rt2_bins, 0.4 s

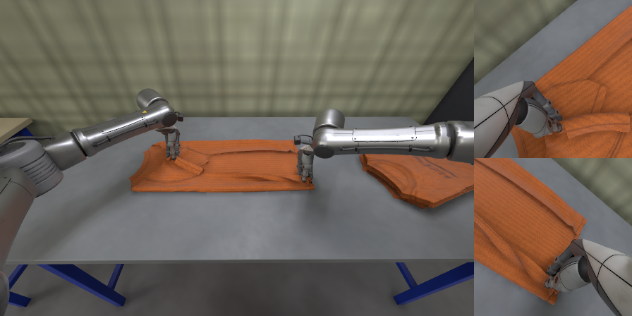R 620 -245 831, -42 0 -91, 91 0 -42, 0, tips 17 43 136, 26 56 136, 7 58 136, -11 46 129. L 725 253 846, -42 0 -91, -91 0 42, 0, tips 17 -39 136, 26 -53 135, 6 -53 135, -11 -51 132. Base. Head 0 42. Camera 140 0 1364, 74 0 -67, 0 -100 0

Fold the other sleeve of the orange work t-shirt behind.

0 130 127 128 128 117 128 255 128 128 128 128 128 128 128 128 128 128 128 128 130 128 127 129 117 128 255 128 127 128 128 128 128 128 128 128 128 128 128 128 128 128 128 128
